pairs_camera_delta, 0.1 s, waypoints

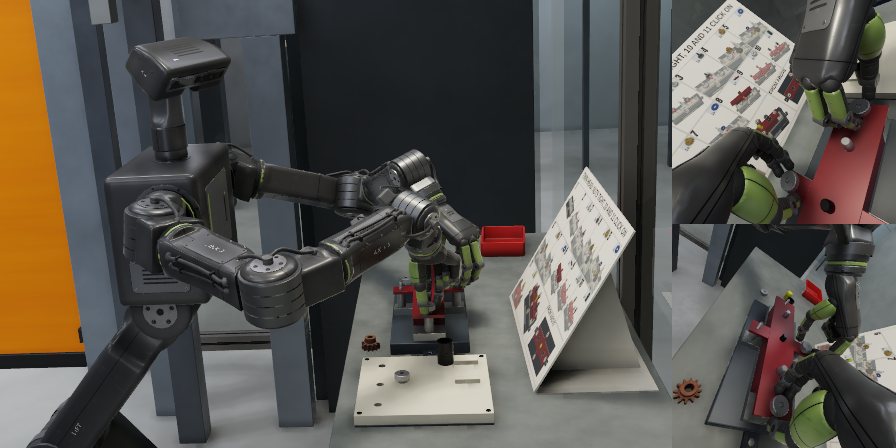R 163 142 1674, 7 96 28, 37 -29 88, 27, tips 15 26 124, 24 68 126, 6 67 125, -10 41 63, -21 40 56. L 225 101 1787, 8 96 28, -75 -13 65, 26, tips 14 -26 124, 24 -67 125, 6 -67 125, -10 -41 60, -22 -40 55. Base. Camera 703, -7 -96 -28

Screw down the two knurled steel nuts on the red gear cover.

R: position x=+0 y=+0 z=+0 rotation rx=-0.6 ry=-13.1 rz=-4.0 grip=-1 thumb thumb_x=+1 thumb_y=+0 thumb_z=+0 index index_x=+0 index_y=-1 index_z=+0 middle middle_x=+0 middle_y=-1 middle_z=+0 ring ring_x=+0 ring_y=+0 ring_z=+0 little little_x=+0 little_y=+0 little_z=+2 | L: position x=+0 y=+0 z=-1 rotation rx=-1.1 ry=-13.2 rz=-4.0 grip=+1 thumb thumb_x=+0 thumb_y=+0 thumb_z=+0 index index_x=+0 index_y=+1 index_z=+0 ring ring_x=+0 ring_y=+0 ring_z=+5 little little_x=+0 little_y=+0 little_z=+2 | base forward=+0 left=+0 turn_left=+0.0
